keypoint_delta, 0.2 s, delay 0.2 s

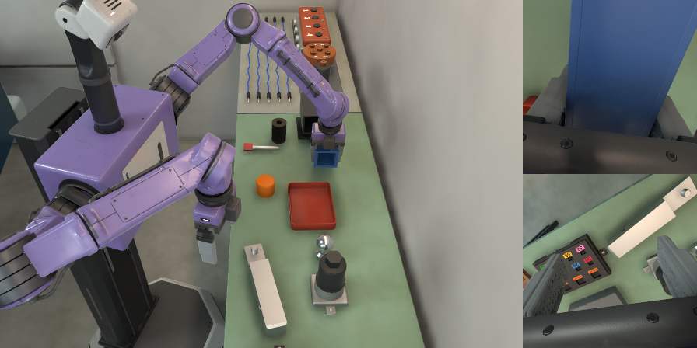R -90 738 591, 0 100 0, 30 0 95, 94. L 193 963 1090, 1 99 10, 100 -1 -4, 67. Base. Camera 1044, 0 69 72, 100 1 0

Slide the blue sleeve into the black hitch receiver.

R499500499501500501501500501 L473523546489501504509498513 B500500500
